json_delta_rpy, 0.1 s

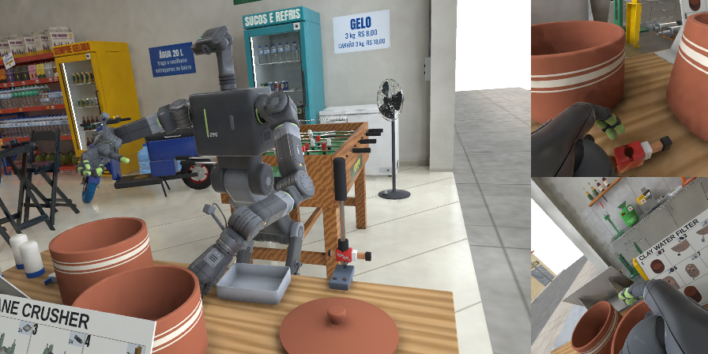R 538 -103 345, 26 93 -26, 96 -27 0, 96, tips 15 -12 123, 23 106 124, 6 106 125, -10 40 67, -21 39 60. L 608 200 41, -3 -57 -82, -100 4 1, 57, tips 15 -11 125, 24 -83 125, 6 -83 125, -10 -40 66, -22 -39 59. Base. Camera 1320 833 556, -85 -46 -25, -45 89 -10

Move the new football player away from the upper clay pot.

{"left": {"position": {"x": 0.0, "y": -3.5, "z": -4.5}, "grip": 0.50, "thumb": {"thumb_x": 0.0, "thumb_y": 6.6, "thumb_z": 1.0}, "middle": {"middle_x": 0.0, "middle_y": 0.6, "middle_z": 1.0}, "ring": {"ring_x": 0.0, "ring_y": 0.0, "ring_z": 3.0}, "little": {"little_x": 0.8, "little_y": 0.0, "little_z": 1.2}}}
